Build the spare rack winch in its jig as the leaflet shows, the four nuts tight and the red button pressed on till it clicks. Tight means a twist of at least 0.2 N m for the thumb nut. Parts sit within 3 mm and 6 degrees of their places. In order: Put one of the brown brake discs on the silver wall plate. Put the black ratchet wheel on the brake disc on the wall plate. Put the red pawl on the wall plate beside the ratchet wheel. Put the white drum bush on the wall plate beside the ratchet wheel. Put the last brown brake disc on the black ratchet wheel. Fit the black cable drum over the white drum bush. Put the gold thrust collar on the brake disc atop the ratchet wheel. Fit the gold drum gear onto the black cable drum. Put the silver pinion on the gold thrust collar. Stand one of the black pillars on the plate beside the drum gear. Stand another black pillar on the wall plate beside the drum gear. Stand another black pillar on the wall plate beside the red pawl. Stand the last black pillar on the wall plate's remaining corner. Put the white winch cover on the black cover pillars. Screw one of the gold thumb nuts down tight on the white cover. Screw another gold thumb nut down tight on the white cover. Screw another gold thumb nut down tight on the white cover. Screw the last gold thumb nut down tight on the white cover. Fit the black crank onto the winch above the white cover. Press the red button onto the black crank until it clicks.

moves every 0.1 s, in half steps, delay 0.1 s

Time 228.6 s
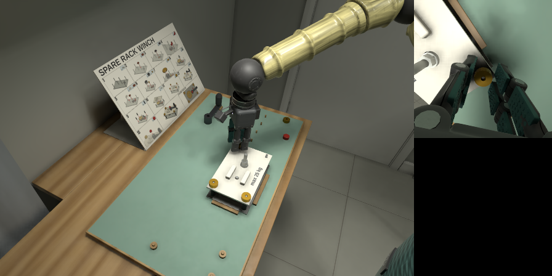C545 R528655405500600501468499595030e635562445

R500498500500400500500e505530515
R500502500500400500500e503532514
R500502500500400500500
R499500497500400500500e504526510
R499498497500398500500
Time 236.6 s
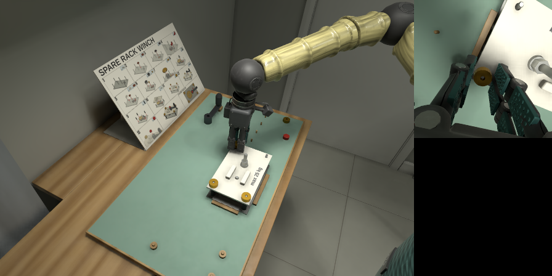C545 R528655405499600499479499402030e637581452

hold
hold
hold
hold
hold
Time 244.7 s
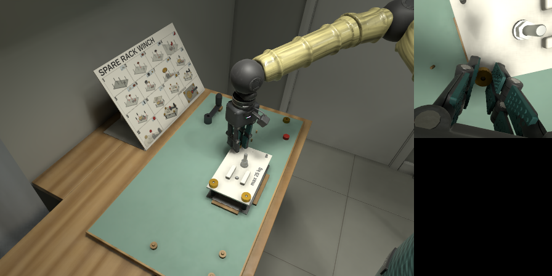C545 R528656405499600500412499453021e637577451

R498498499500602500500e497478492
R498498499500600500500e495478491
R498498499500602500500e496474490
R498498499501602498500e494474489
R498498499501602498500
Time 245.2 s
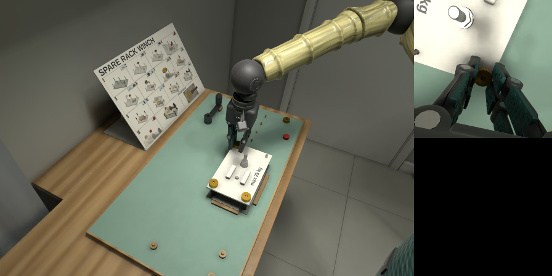C545 R528656405499600500411499546021e637571449

R498498499500600500500e496474490
R498498499500600500500e496476490
R498498499500600500500e495474487
R498498499500602500500e495472485
R498498499500604500500e494468484
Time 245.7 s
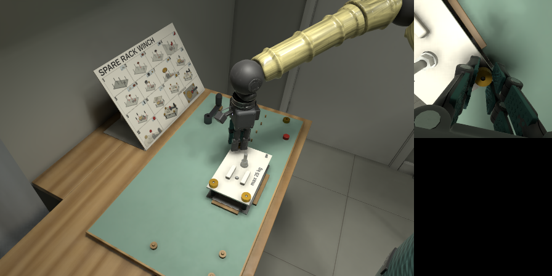C545 R528656405500600500478500598021e635564446

R498498499500604500500e493464482
R498498499500604500500e493466482
R500498500500606500500e493470482
R500498500500606500500
R500498500500606500500e491460475
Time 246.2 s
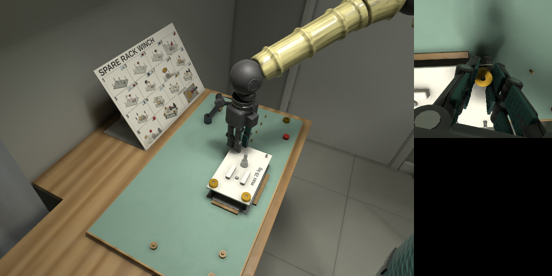C545 R528656405500600500578500563021e634555441

R500498500501606498500e490464476
R500498500501604498500
R500498500500606500500e488456467
R500498500501608498500e486456466
R500496500501598498500
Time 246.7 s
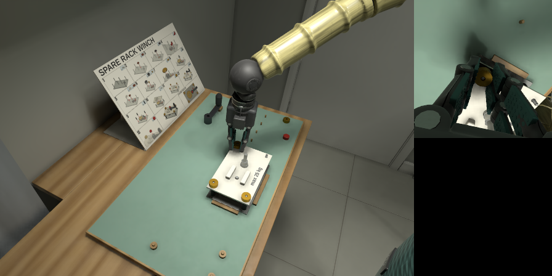C545 R528656405500600499597500477021e631544434

R500496500500558500500e492472477
R501496498500520500500
hold
hold
R501496498500498500510
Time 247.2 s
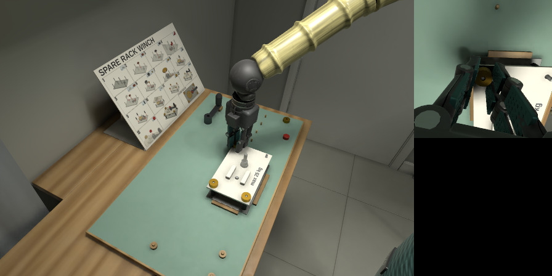C545 R528656405500600499576500435021e629538428

R500496500500498500509
hold
hold
R501502498500490500500
R501502498500448500500e507526520
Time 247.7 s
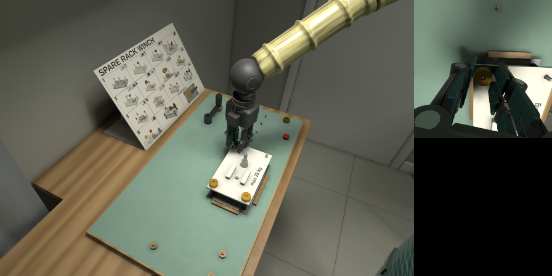C545 R528656405500600499577500436030e629538429

R500500500500408500500e513544536
R499500502500396500500e512548538
R500500500500394500500e510544533
R499502497500396500500e510542528
R499502497500396500500e509542525
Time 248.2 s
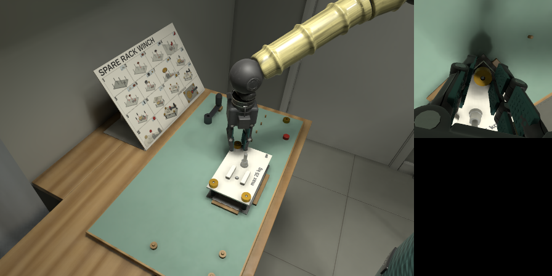C545 R528656405500600500598500518030e632548436

R500500500500394500500e507540525
R500500500500394500500e508536523
R500500500500394500500e507534520
R500500500500396500500e506534518
R498500499500396500500e506534518
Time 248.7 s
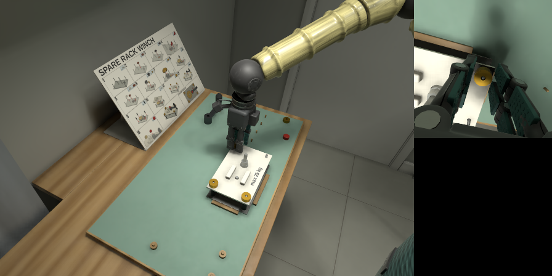C545 R528656405500600500536500593030e634558443

R500500500500398500500
R501500498500398500500e505528513
R499500497500400500500
R500502500500400500500e503530512
R500500500500398500500
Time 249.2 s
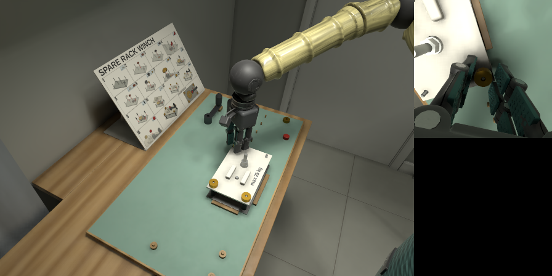C545 R528656405500600501443500582030e636566447

R500500500500400500500e503528512
R498498499500400500500
R499502497500400500500e504526510
R501500498499400502500
R500500500500400500500e505522509
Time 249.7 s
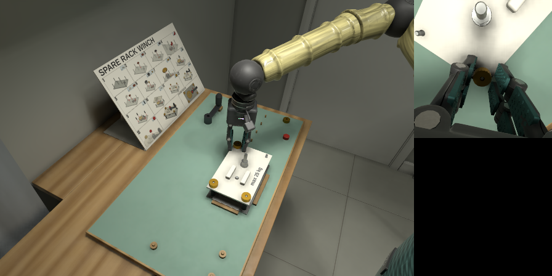C545 R528656405500600501400500509030e636574450

R500500500500400500500
R498500499500400500500e503522508
R500500500500400500500
R500502500500398500500e501522507
R499500497500400500500e501522507
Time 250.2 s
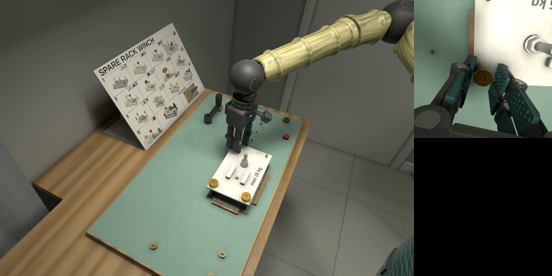C545 R528656405499600500444500417030e637579452

R501500498500410500482
R500498500500448500500e500514504
R500500500500482500500
hold
R498500499500512500500
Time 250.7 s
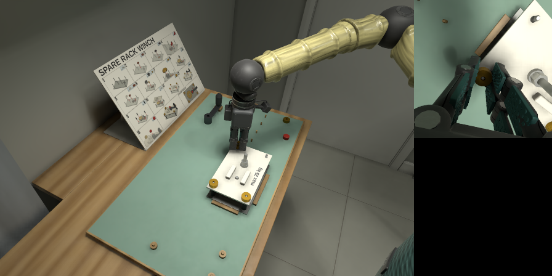C545 R528656405500600500494500400021e637584453

R498500499500548500500
R498500499500584500500e500484496
R498500499500600500500
R498500499500602500500e500480494
R498500499500602500500
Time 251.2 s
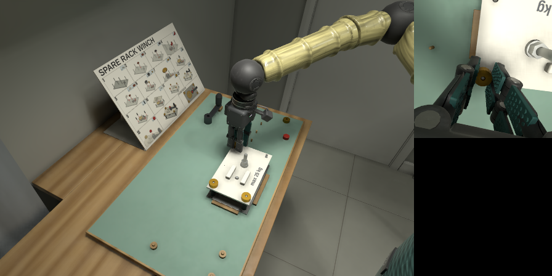C545 R528656405499600500436499423020e637580452

R498500499500602500500e499478493
R498500499500602500500e498482495
R498500499500602500500
R498500499500600500500e495478491
R498500499501600498500e497482492
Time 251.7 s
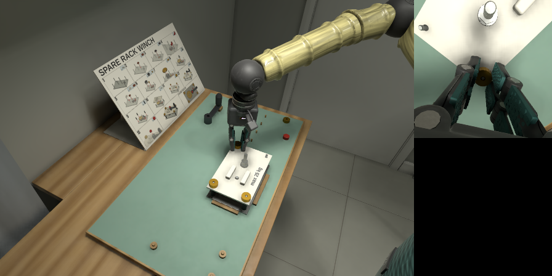C545 R528656405499600500401499511020e637574450

R498500499501602498500
R498500499500602500500e494474489
R498500499502600501500e495478491
R498500499501602498500
R498500499500602500500e493472486
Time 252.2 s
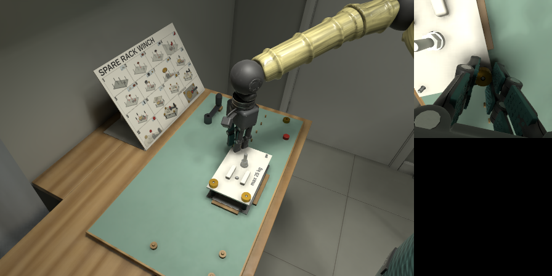C545 R528656405500600500453500588020e636568448

R498500499502600501500
R500500500500602500500e494470484
R500500500500588500500e497478488
R500500500500566500500
R500500500500550500500e495484491
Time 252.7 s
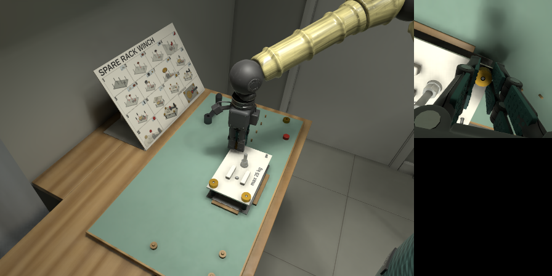C545 R528656405500600500540500592020e635560444

R499500497501546498500
R499500497501544498500e495486491
R499500497500544500500
R501500498500546500500e497486492
R501500498500546500500
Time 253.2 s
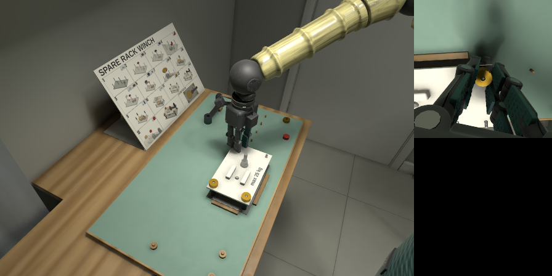C545 R528656405501600500575500566020e634556441

R501498498500546500500e498484490
R501498498500546500490
R501498498500538500500
R501498498500526500500e496492494
R499498497501518498500
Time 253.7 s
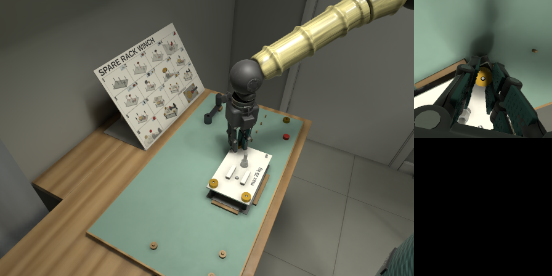C545 R528656405500600500595500533020e633551438

R501498498500516500500
R501498498500518500500
R501498498500518500500
R501498498500516500500e499498497
R501498498500516500500
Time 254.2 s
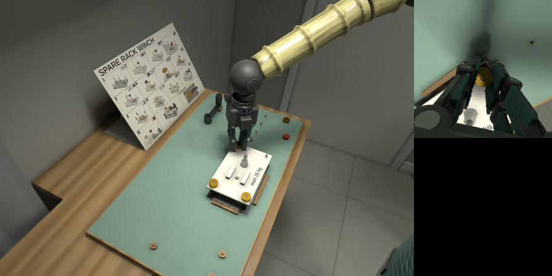C545 R528656405500600500598500518020e632549437

R501498498500518500500
R501498498500518500500
R501500498500494500500
hold
hold
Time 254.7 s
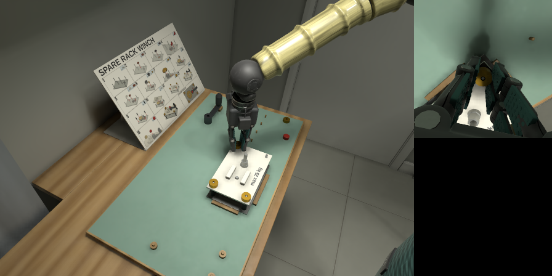C545 R528656405500600500599500513020e632548437

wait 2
R501498498500504500500
R501498498500508500500
R501498498500512500500e500502500
R501498498500512500500
hold
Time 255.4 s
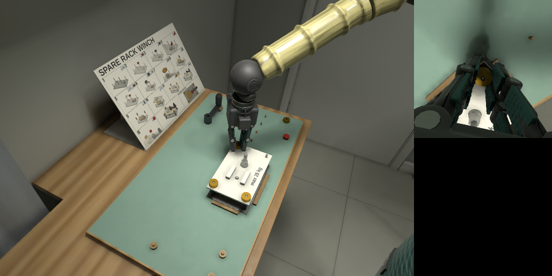C545 R528656405500600500600500509020e632548436

hold
R501498498500504500500
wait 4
R500498500500502500510
hold
hold
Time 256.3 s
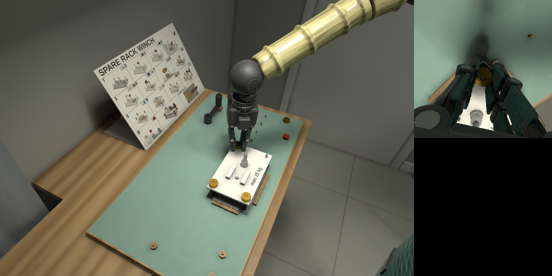C545 R528656405500600500600500506021e632548436

hold
hold
hold
R502476501498496499500
R505456504498488499503
R518462514500464500500e534506512
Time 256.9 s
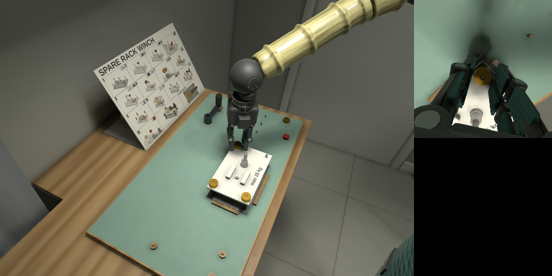C545 R528654405500600500600500507030e633547436

R530482526500436500503e546528526
R537500535501424498500e550538530
R537506535500420500503e548540529
R536506533500420500500e549538527
R537504531501422498500e547536522
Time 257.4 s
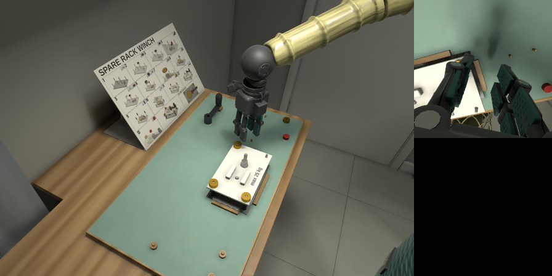C545 R536650412500600500580500560039e646554442

R536508533501422498500e548538520
R536508533500420500503e549536518
R536506533500420500500e549534517
R538508533500420500500e548534514
R538510533500422500500e547532511
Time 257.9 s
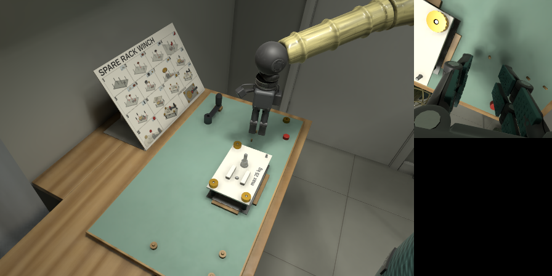C545 R546651422500600500516500599042e660564448

R537508535500422500503e545534511
R536506533500422500500e544534508
R536508533502422501500e543532505
R536510533503420499500e543530505
R536508533501420498500e542530505
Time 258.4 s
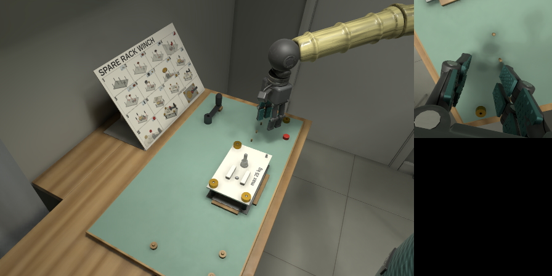C545 R556653431500600500450500587045e673574451

R536508533500420500500e545530502
R536508533500420500504e546528500
R538508533500422500500e544528499
R535506535500422500505e542526498
R535508535500420500500e540526497
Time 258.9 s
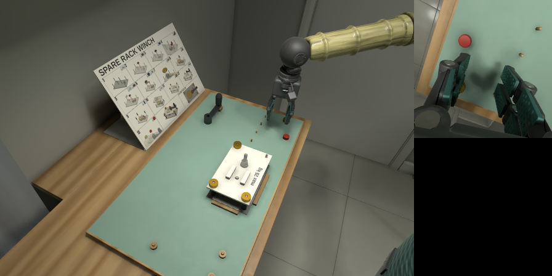C545 R567656441499600500402499520049e686582451

R536508533500422500500e536526496
R534510532500424500500e535524495
R531512528502430501500e533520494
R524516521502448501500e521516496
R514520513501470498500e511514500
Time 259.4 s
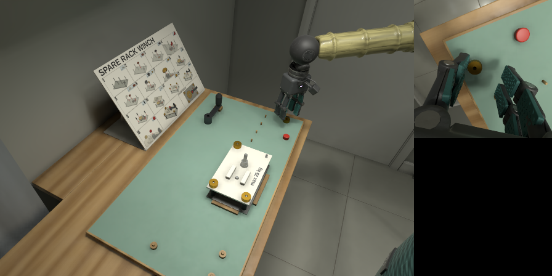C545 R577659451499600500414499449050e696589450

R507514505501486498500
R500504500
hold
hold
R496516498500500500486
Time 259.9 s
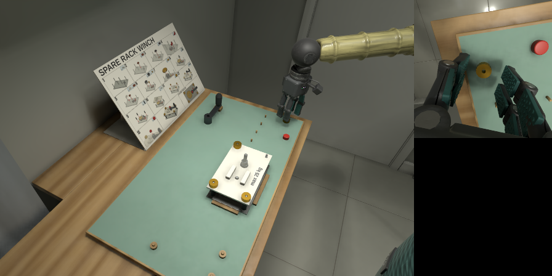C545 R579662452500600500422500437050e698591450

R497532497
R499532497
R499520497
R499510497
hold
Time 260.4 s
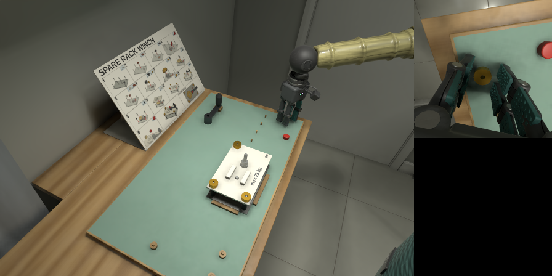C545 R578668452500600500422500437036e697592451

hold
R500498500500500500476
hold
hold
hold
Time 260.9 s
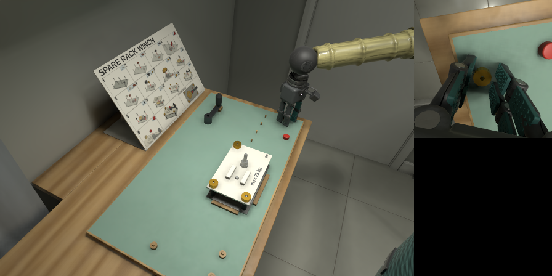C545 R578668452500600500422499437031e697592451

hold
hold
R497480497
R494460489500496500490
R481456462500484500500
